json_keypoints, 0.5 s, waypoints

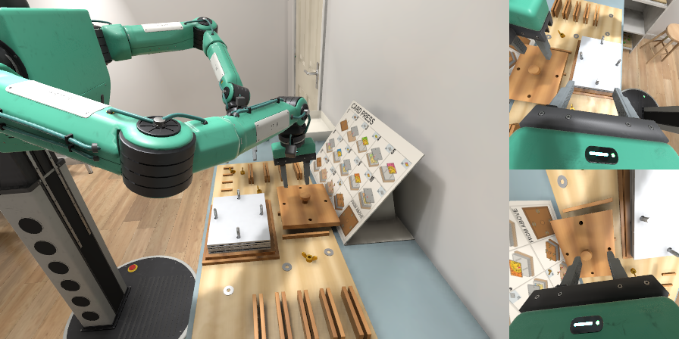R 694 -102 935, 8 -2 -100, -100 1 -8, 50. L 539 -12 978, 0 -69 -72, -100 0 0, 75. Base. Camera 576 -731 1360, 0 86 -51, 100 -5 -7
{"right": {"points": [683.7, -99.7, 1054.3, 728.5, -102.1, 937.6, 658.8, -101.2, 931.8]}, "left": {"points": [538.9, 71.0, 1064.1, 491.0, -12.3, 977.8, 586.4, -12.3, 977.7]}, "base": [0.0, 0.0, 0.000]}

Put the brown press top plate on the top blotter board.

{"right": {"points": [726.5, -64.9, 1025.2, 762.0, -75.5, 905.9, 692.1, -72.6, 905.3]}, "left": {"points": [538.6, 71.6, 1064.5, 490.7, -11.6, 978.1, 586.1, -11.7, 978.0]}}
